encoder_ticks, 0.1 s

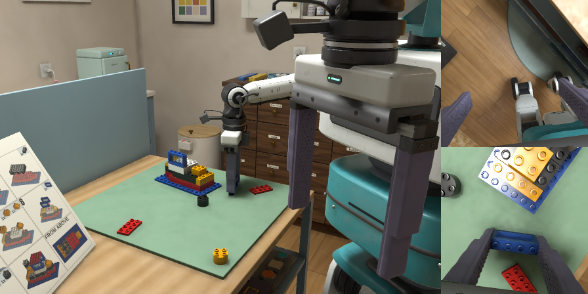R joints 98 139 -110 129 -104 83 30, 123 -518 875, 0 0 -100, -61 -79 0, 63. L joints 125 43 -92 116 123 -98 75, 339 155 1145, 0 0 -100, 0 -100 0, 128. Torso joints 389. Base. Camera 599 431 1354, -39 -86 -33, -91 42 0
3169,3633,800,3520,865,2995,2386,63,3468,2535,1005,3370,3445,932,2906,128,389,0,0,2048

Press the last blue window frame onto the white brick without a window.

3167,3633,805,3521,868,2997,2380,53,3468,2536,1005,3370,3445,932,2906,128,389,0,0,2048
